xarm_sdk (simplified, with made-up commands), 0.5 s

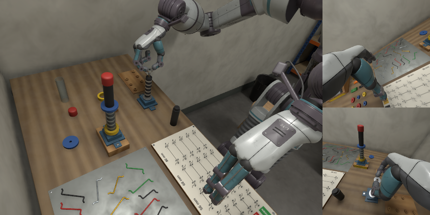R 491 -362 173, 8 37 -93, 98 -17 2, 8, tips 25 37 134, 27 75 137, 8 55 79. L 584 144 255, 0 0 -100, -100 0 0, 119, tips 21 13 152, 30 -130 154, 6 -130 154. Base. Camera 874 216 644, -46 -56 -69, -83 55 11
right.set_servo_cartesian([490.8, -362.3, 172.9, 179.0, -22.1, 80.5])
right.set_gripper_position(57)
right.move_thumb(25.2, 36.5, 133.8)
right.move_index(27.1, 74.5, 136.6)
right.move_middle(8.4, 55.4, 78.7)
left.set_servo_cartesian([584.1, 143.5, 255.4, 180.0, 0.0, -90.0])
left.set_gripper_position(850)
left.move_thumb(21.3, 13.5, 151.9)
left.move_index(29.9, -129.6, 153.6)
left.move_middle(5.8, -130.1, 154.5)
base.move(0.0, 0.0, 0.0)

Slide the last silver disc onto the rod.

right.set_servo_cartesian([490.9, -362.0, 147.9, 178.7, -21.8, 80.6])
right.set_gripper_position(0)
right.move_thumb(26.2, 43.6, 130.9)
right.move_index(28.0, 68.5, 133.6)
right.move_middle(8.4, 55.4, 79.5)
left.set_servo_cartesian([584.0, 143.3, 255.7, 180.0, 0.0, -90.0])
base.move(0.0, -0.1, 0.0)
